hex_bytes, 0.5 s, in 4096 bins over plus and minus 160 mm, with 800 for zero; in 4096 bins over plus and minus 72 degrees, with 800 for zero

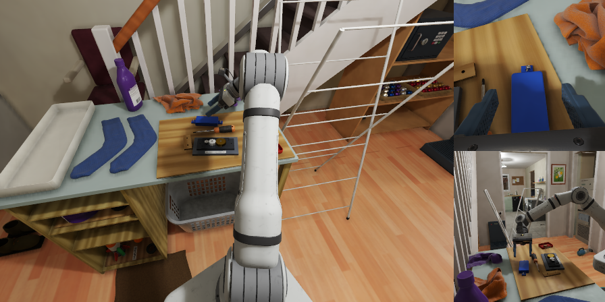R -73 486 754, -76 65 3, 5 1 100, 73. Camera 568, 0 70 71, 100 0 0

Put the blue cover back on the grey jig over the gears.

79A7E68EF7F88017F55C5
